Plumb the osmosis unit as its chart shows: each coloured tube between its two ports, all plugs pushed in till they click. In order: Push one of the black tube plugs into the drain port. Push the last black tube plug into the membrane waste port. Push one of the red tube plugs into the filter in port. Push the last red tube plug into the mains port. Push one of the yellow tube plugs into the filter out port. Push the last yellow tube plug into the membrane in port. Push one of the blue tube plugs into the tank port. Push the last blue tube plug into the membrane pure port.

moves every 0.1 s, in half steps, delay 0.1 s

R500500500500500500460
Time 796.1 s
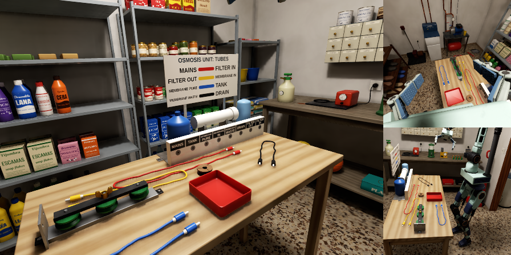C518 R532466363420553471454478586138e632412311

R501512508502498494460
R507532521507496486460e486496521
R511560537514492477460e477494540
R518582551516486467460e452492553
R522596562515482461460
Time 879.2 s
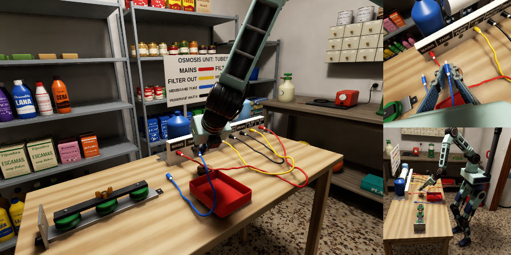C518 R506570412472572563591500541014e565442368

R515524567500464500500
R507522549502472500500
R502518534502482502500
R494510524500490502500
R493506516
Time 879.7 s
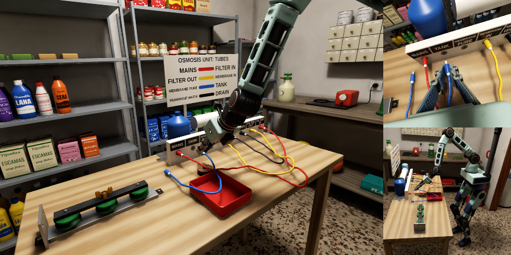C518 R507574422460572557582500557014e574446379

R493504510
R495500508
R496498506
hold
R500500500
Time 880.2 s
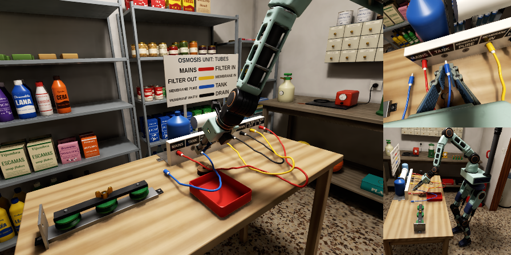C518 R506575424460572556582500557014e574447379

hold
R500500502
R491500509
R485500519
R482500521
R487500517
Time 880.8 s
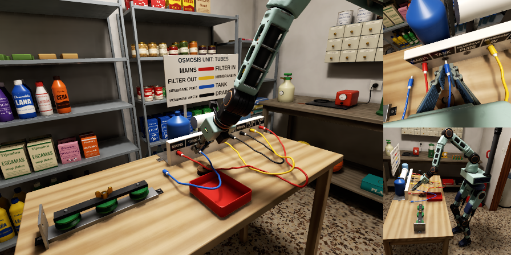C518 R504575427460572556582500557014e573448380

R491500513502500500500
R493500512
R493500512
R493498510
hold
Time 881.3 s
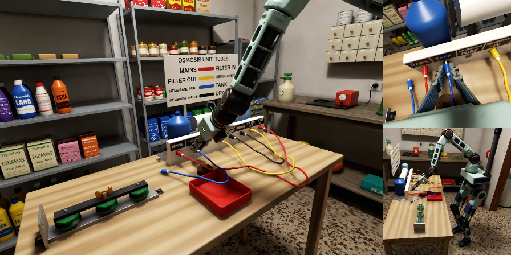C518 R503575429461573556582500557014e572448379

hold
R491498515504500502500
R486498523504500504500
R484496529506500504500
R480494535508500505500
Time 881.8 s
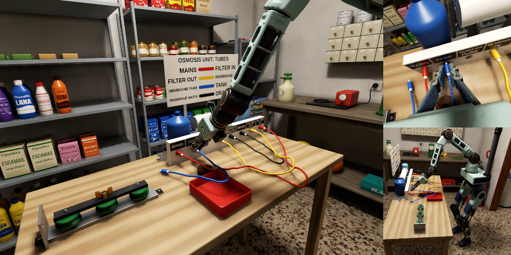C518 R502575430460572556582500558014e572449380

R477492538
R477490542510500507500
hold
R475490542
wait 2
R477490544510502505500
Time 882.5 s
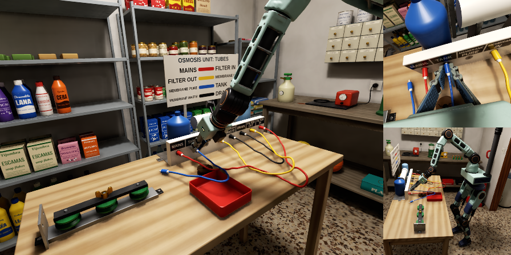C518 R502575430460572556582500558014e572450381

R477488546508502503500
R481490541504502502500
R483490537506500502500
R483490539
hold
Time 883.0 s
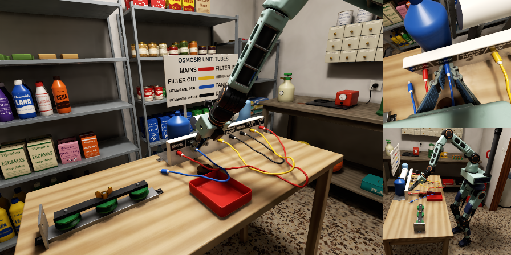C518 R501575431461574554582500558014e571449379

hold
R488494521508502505500
R496498506506502502500
R500500500
R502500496
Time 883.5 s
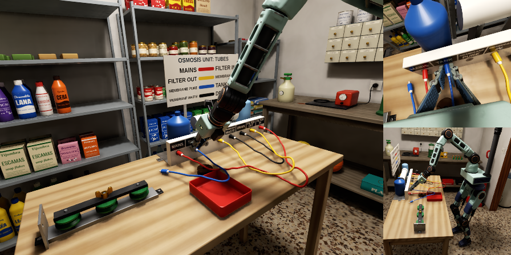C518 R501575431461573556582500557014e571449379

hold
hold
R502498496500500500518
R502496494
R502494494
